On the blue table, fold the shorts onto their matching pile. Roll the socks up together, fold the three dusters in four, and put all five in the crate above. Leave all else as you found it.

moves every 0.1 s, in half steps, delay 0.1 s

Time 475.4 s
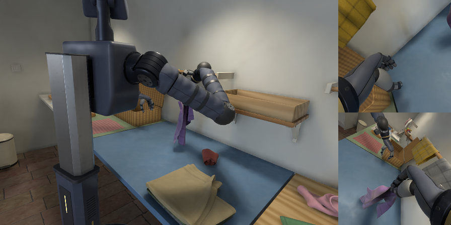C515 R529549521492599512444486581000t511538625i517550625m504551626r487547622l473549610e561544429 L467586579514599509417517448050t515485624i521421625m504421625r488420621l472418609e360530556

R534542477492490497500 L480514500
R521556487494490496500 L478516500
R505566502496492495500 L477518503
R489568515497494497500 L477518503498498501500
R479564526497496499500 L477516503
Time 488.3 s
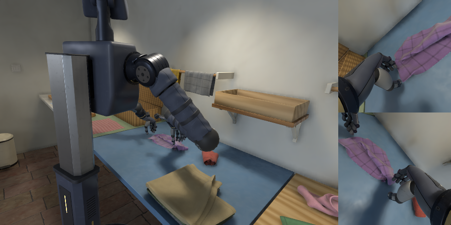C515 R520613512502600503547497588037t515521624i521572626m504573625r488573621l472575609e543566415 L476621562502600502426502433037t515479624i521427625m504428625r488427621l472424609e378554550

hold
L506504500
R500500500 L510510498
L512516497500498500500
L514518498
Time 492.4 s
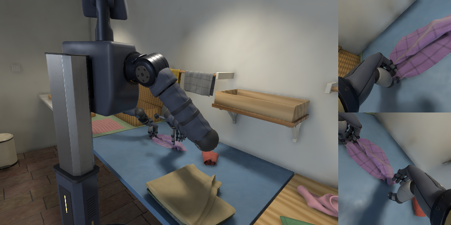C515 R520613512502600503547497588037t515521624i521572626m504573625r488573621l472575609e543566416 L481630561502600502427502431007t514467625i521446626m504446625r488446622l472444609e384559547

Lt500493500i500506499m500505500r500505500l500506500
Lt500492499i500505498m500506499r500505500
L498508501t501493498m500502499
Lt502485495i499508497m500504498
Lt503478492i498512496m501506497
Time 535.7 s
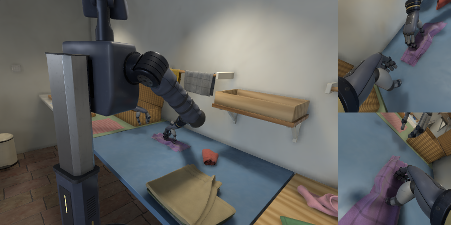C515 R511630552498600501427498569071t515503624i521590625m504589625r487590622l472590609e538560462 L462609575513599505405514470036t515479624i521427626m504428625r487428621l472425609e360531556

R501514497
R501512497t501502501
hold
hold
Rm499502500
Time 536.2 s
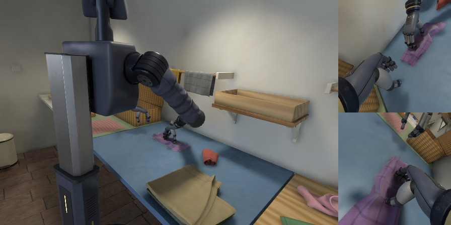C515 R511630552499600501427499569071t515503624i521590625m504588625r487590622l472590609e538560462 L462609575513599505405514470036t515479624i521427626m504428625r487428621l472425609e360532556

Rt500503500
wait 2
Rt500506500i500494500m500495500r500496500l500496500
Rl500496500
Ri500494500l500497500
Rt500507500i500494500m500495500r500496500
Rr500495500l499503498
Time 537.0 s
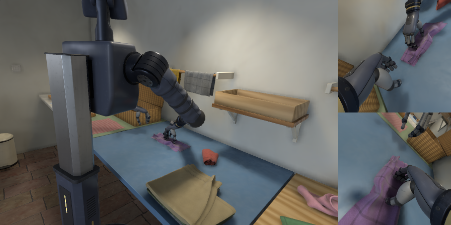C515 R511630552499600500427499569065t515504624i521583625m504585625r487585622l473583611e538560462 L462609575513599505405514470036t515479624i521427626m504428625r487428621l472425609e360532556

Ri500495500m500495500l499505498
Rt500507500i500495500m500496500r500495500l499508498
Ri500495500m500496500r500495499
Rt500507500i500495500m500496500r500495499
Rt501507500i500495500m500496500r500495500
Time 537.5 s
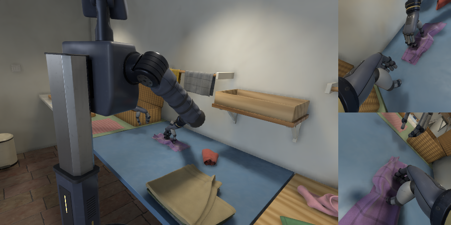C515 R511630552499600501427499569056t514507624i521578625m504579625r487577621l472590609e538560462 L462609575513599505405514470036t515479624i521427626m504428625r487428621l472425609e360532556

Rt501508501i500495500m500496501r500495500
Ri500495500m500496501r500495500
R501514497i500495500m500496500r500495500
R501514497i500495500m500495500r500495500
Rt500506500i500495500m500495500r500495500
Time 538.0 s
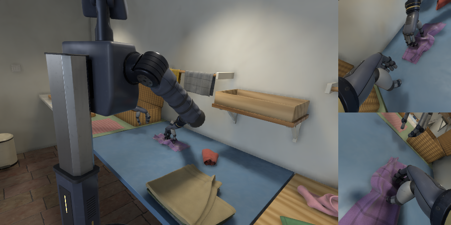C515 R511630552499600500427499569048t515508625i521571625m504573625r487570622l472590609e538560463 L462608575513599505405514470036t515479624i521427626m504428625r487428621l472425609e360532556

R501512497t500501500i500495500m500496500r500495500
Ri500495500m500495500r500495500
R500512496i500495500m500495500r500495500
R500512496i500495500r500495500
Ri500495500m500495500r500495500
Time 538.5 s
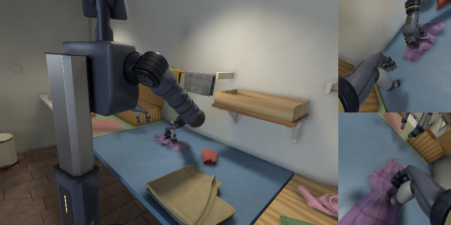C515 R511630552499600501427499569042t515508624i521564625m504566625r487562622l472590609e538560463 L462609575513599505405514470036t515479624i521427626m504428625r487428621l472425609e360532556

Ri500495500m500495500r500495500
Ri500494500m500495500r500495500
R502514495i500494500m500495500r500495500
Ri500494500m500495500r500495500
Ri500494500m500495500r500495500
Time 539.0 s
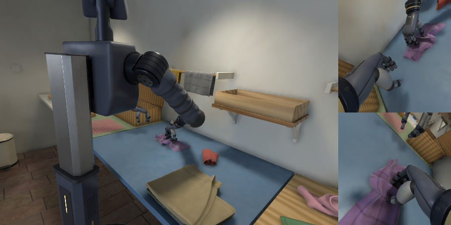C515 R511630552499600501427499569036t514507624i521557626m504559625r488555622l472590609e538560462 L462608575513599505405514470036t515479624i521427626m504428625r487428621l472425609e360532556

Ri500494500m500495500r500495500
Ri501493499m500495500r500495500
Ri501493498m500495500r500495500
Rm500495500
Rm500495500
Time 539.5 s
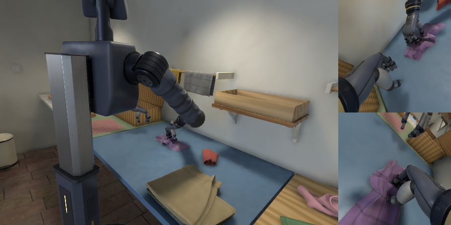C515 R511630552499600501427499569026t514508624i521547624m504551625r488547622l472590609e538560462 L462608575513599505405514470036t515479624i521427626m504428625r487428621l472425609e360532556

Rt501506500i499502501m500499500
Rt501519499i499496499m500498499
Rt502531495i498489495m501496497l500499500
R501512497t503539491i498483492m501492496
Rt503532491m501491497l500498500
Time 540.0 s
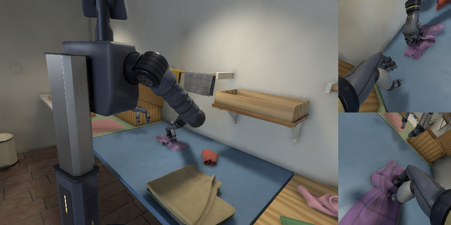C515 R511631552499600500427499569003t515525623i519542622m505545623r488547622l472589609e538560462 L462608575513599505405514470036t515479624i521427626m504428625r487428621l472425609e360532556

R497510499l500498501
Rt503526492l500497501
R499512498t503527491
Rt503529490l501500500
Rl500501500
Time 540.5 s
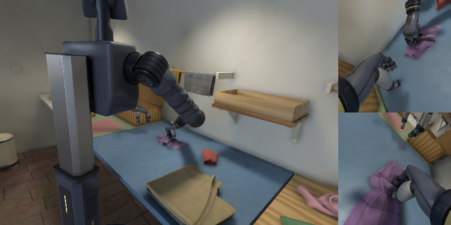C515 R511631552499600501427499569001t515526623i520542623m505543623r488547622l472587610e538560463 L462608575513599505405514470036t515479624i521427626m504428625r487428621l472425609e360532556

hold
Rl500501500
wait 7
R498510496
hold
R499512498
hold
hold
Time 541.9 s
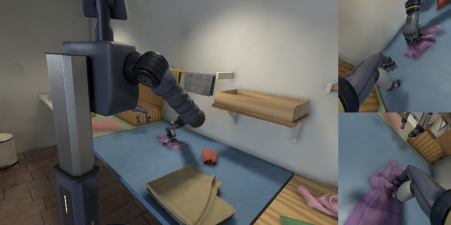C515 R511631552499600501427499569001t515527623i520543623m505543624r488547622l472588610e538560463 L462608575513599505405514470036t515479624i521427626m504428625r487428621l472425609e360532556

hold
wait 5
R498504496
R500494496
R501480497
R500464500
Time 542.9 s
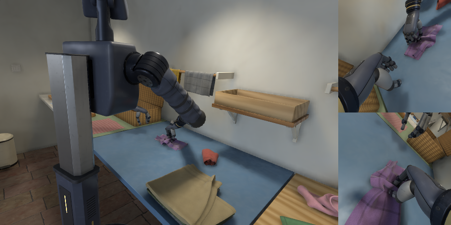C515 R511629551499600500427499568001t515527623i520543623m506544624r488547622l472588610e539559462 L462609576513599504405514470036t515479624i521427626m504428625r487428621l472425609e360532556

R500458500500498500500
R502460499
R500462500
R500464500
R502472499
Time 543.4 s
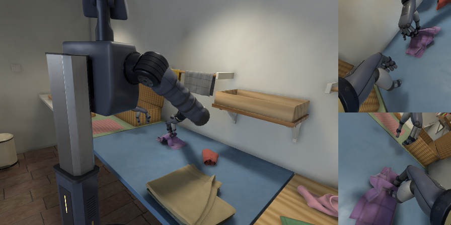C515 R511618551499600500427499568001t515527623i520543623m506544624r488547622l472588610e543556460 L462609575513599504405514470036t515479624i521427626m504428625r487428621l472425609e360532556

R500480500
R498488501
R500496500
hold
hold
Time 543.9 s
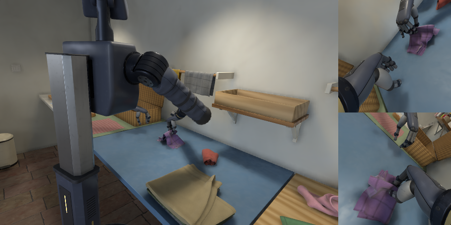C515 R511615552499600500427499568001t515527623i520543623m506544624r488547622l472588610e544555460 L462609575513599504405514470036t515479624i521427626m504428625r487428621l472425609e360532556

hold
hold
R500490500
R499478498
R499464498
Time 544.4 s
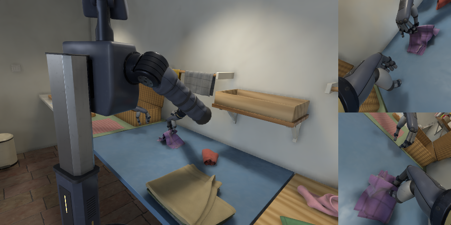C515 R511613551499600500427499568001t515527623i520543623m506544624r488547622l472588610e545554460 L462609575513599504405514470036t515479624i521427626m504428625r487428621l472425609e360532556

R501454497
R501446497
R499446498502500499500
R502448499e518474501
R501448497
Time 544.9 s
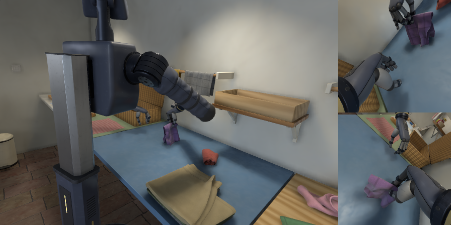C515 R511599551499600501427499568001t515527623i520543623m506544624r488547622l472588610e550549459 L462609575513599504405514470036t515479624i521427626m504428625r487428621l472425609e360531556

R499448498
R499454498
R500464500
R500476500
R500488500
